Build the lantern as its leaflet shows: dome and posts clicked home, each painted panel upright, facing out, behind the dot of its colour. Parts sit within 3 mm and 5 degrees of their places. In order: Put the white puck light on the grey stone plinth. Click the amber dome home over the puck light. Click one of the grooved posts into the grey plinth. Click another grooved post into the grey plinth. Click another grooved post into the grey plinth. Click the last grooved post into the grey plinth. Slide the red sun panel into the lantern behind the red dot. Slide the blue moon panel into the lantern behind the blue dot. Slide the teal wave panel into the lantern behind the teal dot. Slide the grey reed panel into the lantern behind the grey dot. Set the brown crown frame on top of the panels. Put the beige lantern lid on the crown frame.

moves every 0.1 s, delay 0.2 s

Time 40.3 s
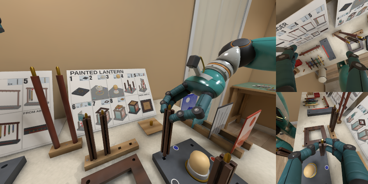C517 R520529302425563478469496595012t500486643i512515645m488515646e612497258 L401479312500600500600500493126t500575645i512426647m488426647e370447250

R500504500
R500505500
R500507500
R500508500
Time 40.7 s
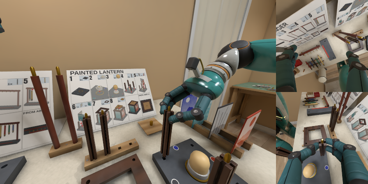C517 R520531303425563478469496595012t500486643i512515645m488515646e611498258 L401479312500600500600500493126t500575645i512426647m488426647e370447250

hold
hold
Rm500478489
hold
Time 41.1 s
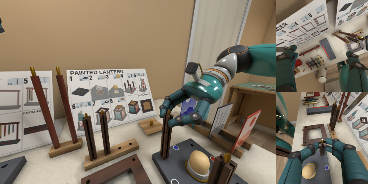C517 R520533303425563478469496595011t500486643i512515645m488515646e611499258 L401479312500600500600500493126t500575645i512426647m488426647e370447250

R500500500
R500503500
R500505499
R500506499
R501505499
R501505500
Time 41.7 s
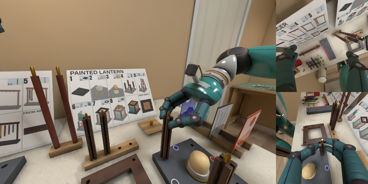C517 R520534302425563478469496595011t500486643i512515645m488515646e611500258 L401479312500600500600500493126t500575645i512426647m488426647e370447250

R501507500
R500509500
R501510499
R501510499
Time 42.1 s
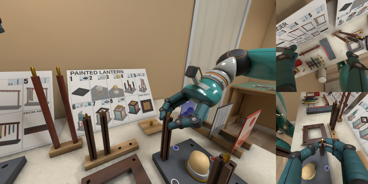C517 R520535303425562478469496595011t500486643i512515645m488515645e611500258 L401479312500600500600500493126t500575645i512426647m488426647e370447250

Rm500479491
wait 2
R501504500
R501500500t500520490i500484494m500484494
Rt500507497i500494498m500494498
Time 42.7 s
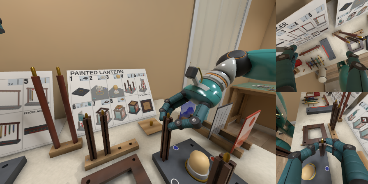C517 R520535303425562478469496595011t500487643i512515645m488515645e611500258 L401479312500600500600500493126t500575645i512426647m488426647e370447250

R501500501t500499500i500501500m500501500
Rt500498500i500502500m500502500
Rt500497500i500503500m500503500
Ri500503500m500503500
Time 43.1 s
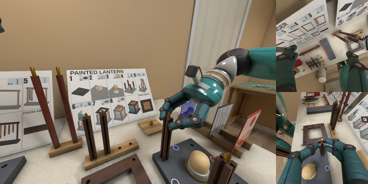C517 R520535302425563478469496595016t500484644i512516646m488517646e611500258 L401479312500600500600500493126t500575645i512426647m488426647e370447250

hold
hold
Rt500499500
Rt500497500i500502500m500502500
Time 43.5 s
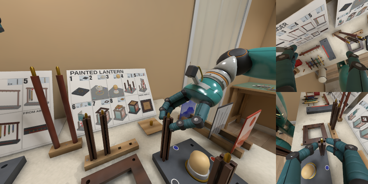C517 R520535302425563478469496595021t500482644i512519646m488520646e611500258 L401479312500600500600500493126t500575645i512426647m488426647e370447250

Rt500496501
Rt500496502i500503501m500502501
hold
Rt500498501
Rm500501500
R500498500
R500487500
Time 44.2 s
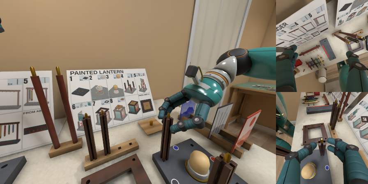C517 R520535302425563478469496595028t500477646i512522646m488522647e611500258 L401479312500600500600500493126t500575645i512426647m488426647e370447250

R499475500
R494470501
R486472502499499500500t500497500i500503500m500502500e494486512
R471483504499498500500e481492520
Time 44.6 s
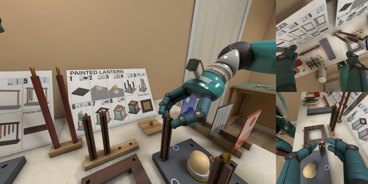C517 R520528302425563478469496595029t500477646i512522647m488523647e611496259 L401479312500600500600500493126t500575645i512426647m488426647e370447250

R456494507499496500500m500502500e468499526
R447499508499496500500e459502529
R444501508498496500500e454502529
R444500508498496500500e452501526
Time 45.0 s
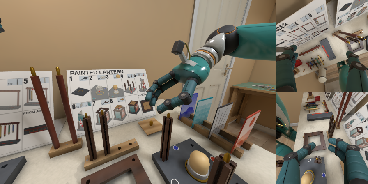C517 R502522305427563474465498593034t500474646i512525647m488525647e599494269 L401479312500600500600500493126t500575645i512426647m488426647e370447250

R446500507499496501500e451499522
R455500506500497501500
R467500504500498500500
R483501502500499500500
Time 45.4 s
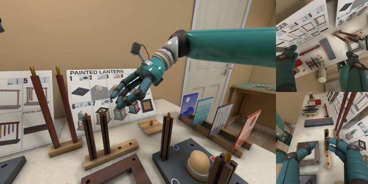C517 R480521308428561468459500591034t500474646i512525647m488525647e579494279 L401479312500600500600500493126t500575645i512426647m488426647e370447250

hold
hold
hold
R500509500500501500500
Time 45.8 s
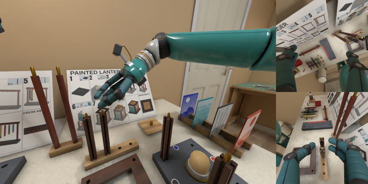C517 R476522309428561467458500591034t500474646i512525647m488525647e574494280 L401479312500600500600500493126t500575645i512426647m488426647e370447250

R500519501
R501524500501501500500
R501523500t500504500i500496500m500496500
R500522500t500507498i500495499m500495499
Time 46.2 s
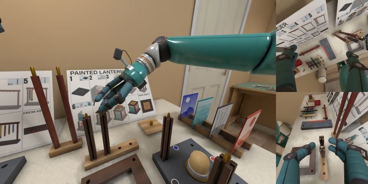C517 R476527309428561468459500591034t500474646i512525647m488525647e574497279 L401479312500600500600500493126t500575645i512426647m488426647e370447250

R499519500t500503500i500497500m500497500
R500511500t500508498i500494499m500494499
R500504500t500499500i500500501m500500501
Rt500499500m500501500
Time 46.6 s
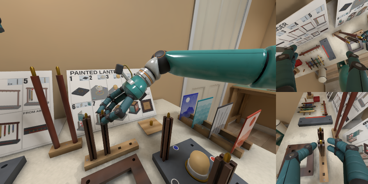C517 R476535309428562468459499591025t500479645i512521646m488521646e574501278 L401479312500600500600500493126t500575645i512426647m488426647e370447250

R500500500t500502501i500497500m500497500
Rt500509501i500495500m500495500
hold
Rt500505500i500495500m500495500
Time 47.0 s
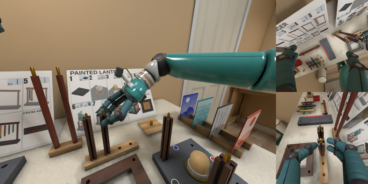C517 R476536309428562469459499591019t500482645i512518647m488518647e574501278 L401479312500600500600500493126t500575645i512426647m488426647e370447250

Rt500505497i500495498m500495498
Rt500516492i500486495m500486495
R500499500t500526485i500479490m500479490
R500491500t500529483i500477489m500477489
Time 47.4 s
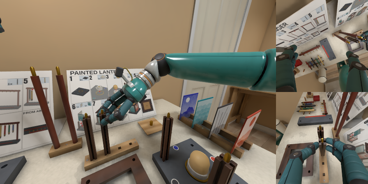C517 R476536309428562469459499591014t500485646i512516647m488516647e574501278 L401479312500600500600500493126t500575645i512426647m488426647e370447250

R500482500t500529483i500477489m500476489
R500479500
R500482500
R500489500
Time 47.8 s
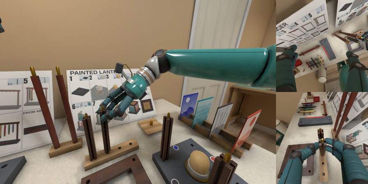C517 R476531309428562469459499591011t500487644i512515646m488515646e574499279 L401479312500600500600500493126t500575645i512426647m488426647e370447250

R500496500
hold
hold
R513497504e510495499
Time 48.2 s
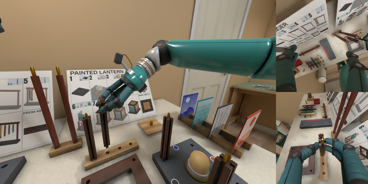C517 R476527309428562469459499591011t500487644i512515646m488515646e574497279 L401479312500600500600500493126t500575645i512426647m488426647e370447250

R528493507500501500500
R542489511500502500500
R548488512
R553487512500501501500
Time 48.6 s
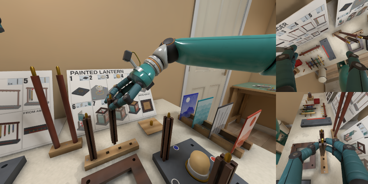C517 R489523312427562470461499592011t500487644i512515646m488515646e582495278 L401479312500600500600500493126t500575645i512426647m488426647e370447250

R553488510500502500500
R554491506500502500500e533491485
R554493501
R555495495500501500500
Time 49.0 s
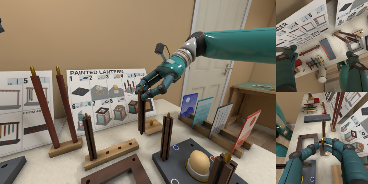C517 R512519316426562472463498593011t500487644i512515646m488515646e596493272 L401479312500600500600500493126t500575645i512426647m488426647e370447250

R554498490500502500500
R554499487
R554500484500501500500e534494470
R550502478500501501500e534493466
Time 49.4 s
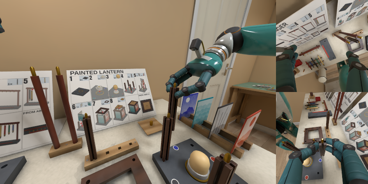C517 R532518312426562474465497594011t500487644i512515646m488515646e610491262 L401479312500600500600500493126t500575645i512426647m488426647e370447250

R546504471500501501500
R539507463500501500500
R531509458500501500500
R522512462500501500500
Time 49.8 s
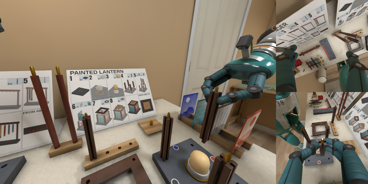C517 R553520297425561476468497595011t500487644i512515646m488515646e625488245 L401479312500600500600500493126t500575645i512426647m488426647e370447250

R515515470500501500500
R508519483
R504519493
R501513499
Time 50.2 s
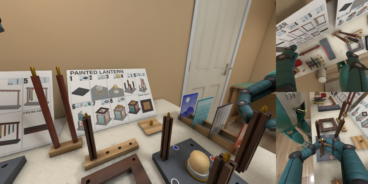C517 R559526287424561478469496595011t500487644i512515646m488515646e632487231 L401479312500600500600500493126t500575645i512426647m488426647e370447250

hold
hold
hold
R500502499
R500504499t500528485m500476488
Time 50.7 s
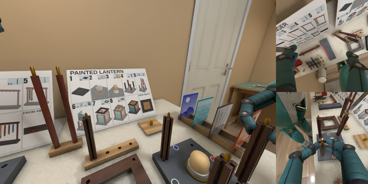C517 R559529286424561477469497595011t500487644i512515646m488515646e632488231 L401479312500600500600500493126t500575645i512426647m488426647e370447250

R500505499
R500506500
R500507500
R500507500
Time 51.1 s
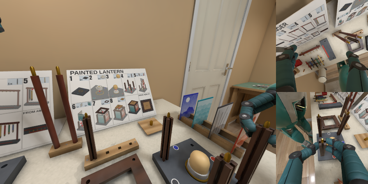C517 R559531286424561477469497595011t500487645i512515646m488515646e631489231 L401479312500600500600500493126t500575645i512426647m488426647e370447250

R499504500
R499502500
hold
hold
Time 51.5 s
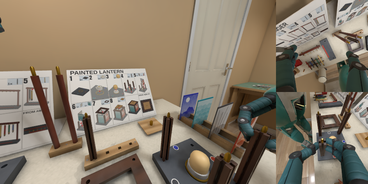C517 R559533286424561477469497595011t500487645i512515646m488515646e631490231 L401479312500600500600500493126t500575645i512426647m488426647e370447250

R500502499
R500504499
R500506499
R500506500
R501505500
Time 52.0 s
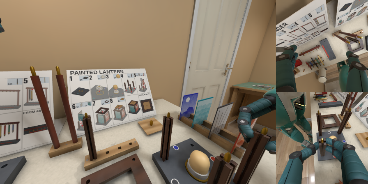C517 R559534286424561477469496595011t500487645i512515646m488515646e631491231 L401479312500600500600500493126t500575645i512426647m488426647e370447250

R501507499
R501509499e500500500
R501510500
R501510500t500529483m500477489
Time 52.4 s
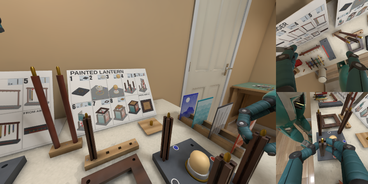C517 R559535286424561477468496595011t500487645i512515646m488515646e631491231 L401479312500600500600500493126t500575645i512426647m488426647e370447250

hold
hold
R501504499t500527485i500479491m500478491
R501500499t500520490i500485494m500484494
R500500500t500507497i500494498m500494498
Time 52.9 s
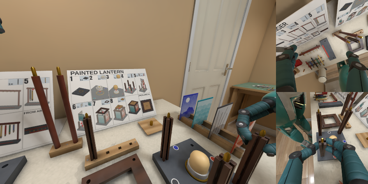C517 R559535286424561477468496595011t500487644i512515646m488515646e631491231 L401479312500600500600500493126t500575645i512426647m488426647e370447250

Rt500499500i500501500m500500499
Rt500498500i500502500m500502500
Rt500497500i500503500m500503500
Rt500496500i500503500m500503500
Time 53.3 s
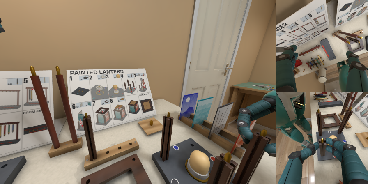C517 R559535286424561477469496595015t500485645i512517646m488517646e631490231 L401479312500600500600500493126t500575645i512426647m488426647e370447250

Rt500493500i500505500m500505500
Ri500504500m500503500
hold
Rm500501500
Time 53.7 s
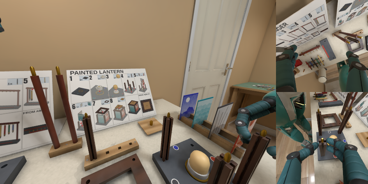C517 R559535286424561477469497595024t500480645i512521646m488521646e631490231 L401479312500600500600500493126t500575645i512426647m488426647e370447250

hold
hold
R500487500
R500474500
R495468502
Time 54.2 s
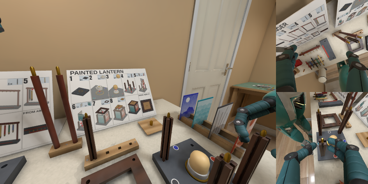C517 R559533286424561477469497595028t500477645i512523646m488522646e631490231 L401479312500600500600500493126t500575645i512426647m488426647e370447250

R486471503t500497500i500502500m500503500
R470479506500499500500
R456489509499498500500i500502500
R447494511499498500500e480510536
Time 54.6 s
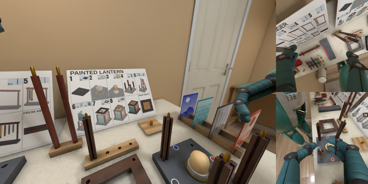C517 R553521287425562477468496595032t500475645i512524646m488524646e630486234 L401479312500600500600500493126t500575645i512426647m488426647e370447250

R444494512500498500500e477508538
R444494511500498500500e473508538
R444496511499498500500
R445497512500498500500
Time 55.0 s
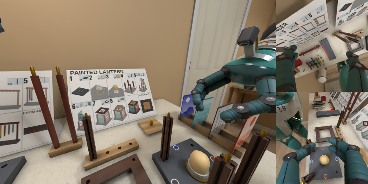C517 R529519292426561473465498594034t500474645i512525646m488525646e620490251 L401479312500600500600500493126t500575645i512426647m488426647e370447250

R444499511
R444501511500499500500
R444503511500498500500
R444505510500498500500e455501528
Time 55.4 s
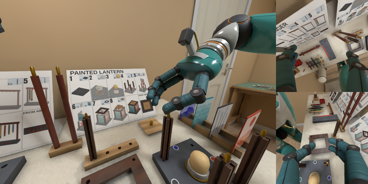C517 R502518297427561470462499592034t500474645i512525646m488525646e604494266 L401479312500600500600500493126t500575645i512426647m488426647e370447250

R444505511500499500500
R445505511500499499500
R447506510500498500500
R456505508500499500500
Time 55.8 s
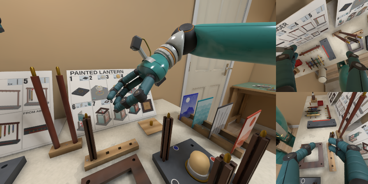C517 R481520302428562468459500591034t500474645i512525646m488525646e583495277 L401479312500600500600500493126t500575645i512426647m488426647e370447250

R468503506500500500500
R483501504500500500500
hold
R500500500
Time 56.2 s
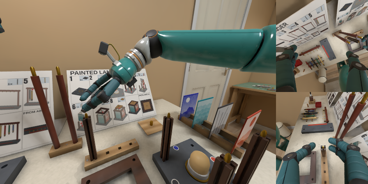C517 R467522304429562466457500590034t500474645i512525646m488525646e569495281 L401479312500600500600500493126t500575645i512426647m488426647e370447250

R500500500
R500502500
R500510500
R500518500501501500500
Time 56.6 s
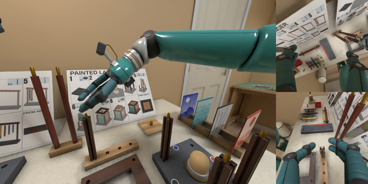C517 R467522304429562467458500591034t500474645i512525646m488525646e569495281 L401479312500600500600500493126t500575645i512426647m488426647e370447250

R500522500e502509497
R500523499t500503500i500497500m500496500e501509497
R500521500m500498500
R500519500t500512496i500490497m500490497
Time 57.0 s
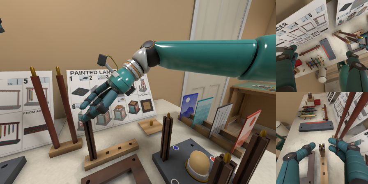C517 R467530305428562468459499591033t500475645i512524646m488525646e569499280 L401479312500600500600500493126t500575645i512426647m488426647e370447250

R500511500t500502500i500498500m500498500
Rt500511497i500491498m500490498
R500500500t500495502i500503501m500503501
R500500500t500499502i500499501m500499501
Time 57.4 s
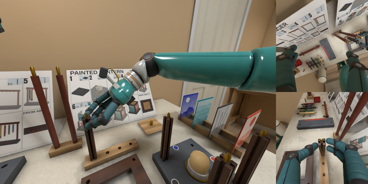C517 R467536304428562468458499591020t500482643i512518645m488519645e568501279 L401479312500600500600500493126t500575645i512426647m488426647e370447250

Rt500500501i500499501m500499501
Rt500515495i500489497m500489497
Rt500526488i500479492m500480492
Rt500498501i500501500m500501500
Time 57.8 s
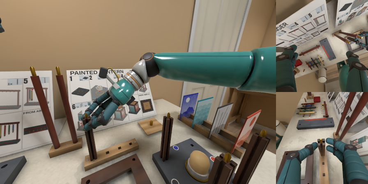C517 R467536304428562468458499591015t500484644i512516646m488516646e568501279 L401479312500600500600500493126t500575645i512426647m488426647e370447250

Rt500508498i500492498m500492498
Rt500519491i500484493m500483493
Rt500527485i500478490m500478490
R500499500
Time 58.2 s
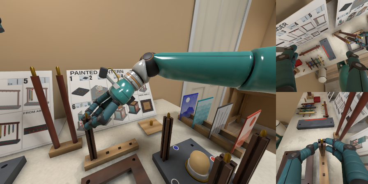C517 R467536304428562468458499591012t500485644i512514646m488515645e568501279 L401479312500600500600500493126t500575645i512426647m488426647e370447250

R500491500t500527485i500478490m500478490
R500483500
R500480500t500526486
R500482500
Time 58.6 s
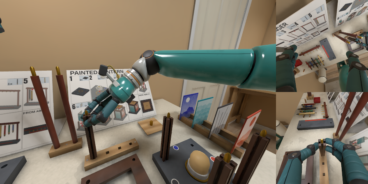C517 R467532305428562468458499591011t500486644i512514645m488515645e569499279 L401479312500600500600500493126t500575645i512426647m488426647e370447250

R500488500
hold
hold
hold
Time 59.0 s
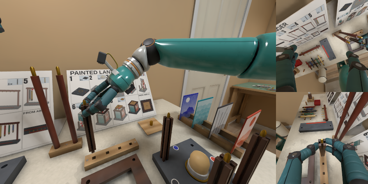C517 R467527304428562468458499591011t500486644i512514645m488515645e569497280 L401479312500600500600500493126t500575645i512426647m488426647e370447250

R510497506500501501500
R522493513
R533489519500501500500
R539486523e520487499
R542485525500501500500
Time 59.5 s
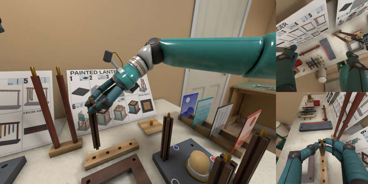C517 R473525308428561469459499591011t500486644i512514645m488515645e574496280 L401479312500600500600500493126t500575645i512426647m488426647e370447250

R542486525500502500500
R543487523
R545488521500501500500
R547491515500502500500
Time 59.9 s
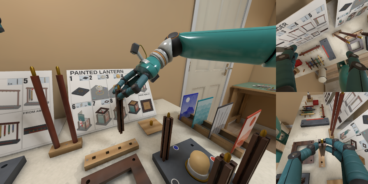C517 R493518320427561471462498592011t500486644i512514645m488515645e582491279 L401479312500600500600500493126t500575645i512426647m488426647e370447250

R549496508
R550502500501501500500e532497486
R550506493501501500500
R550509488500502500500
